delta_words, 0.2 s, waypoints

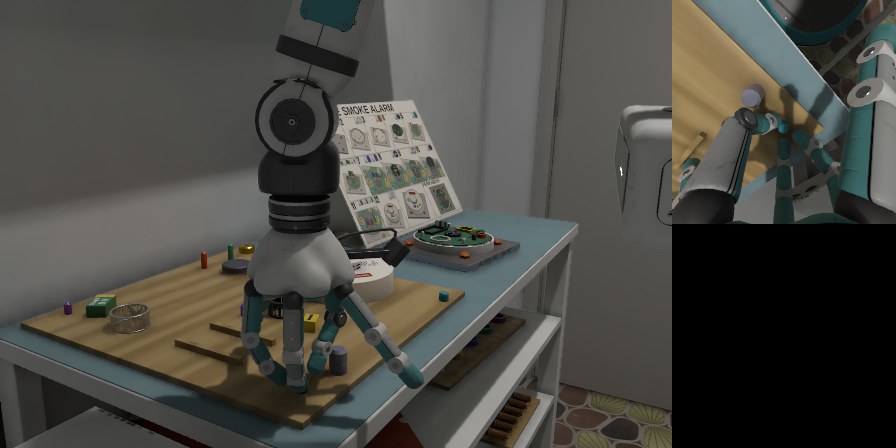R -34 291 579, 0 100 0, -66 0 -75, 23, tips 0 -19 147, 112 -36 130, 11 16 147, -12 16 147, -112 -37 129. Base. Camera 326, 0 23 97, 100 0 0

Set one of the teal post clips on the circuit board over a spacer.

R down 8 tipaway 0 close 1t500500500i501500499m500500500r499500500l501501501 B500500500
